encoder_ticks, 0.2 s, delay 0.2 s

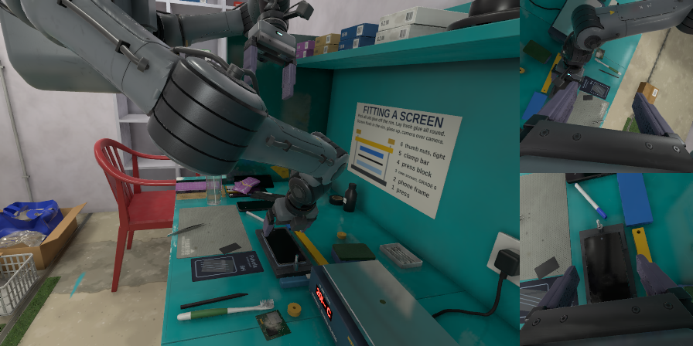R joints 57 35 -85 86 -53 5 -150, 445 -62 819, -11 57 -82, 98 19 1, 92. L joints 102 17 -80 109 -70 15 -52, 381 -99 1179, -5 -47 -88, -87 -41 27, 88. Torso joints 465. Base. Camera 319 -706 1185, 8 95 -31, 100 -7 4
2693,2450,1081,3023,1444,2100,345,92,3205,2244,1133,3291,1255,2220,1456,88,465,0,0,2048

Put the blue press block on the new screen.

2712,2319,1093,2912,1453,2133,370,83,3205,2244,1133,3291,1255,2220,1456,88,465,0,0,2048
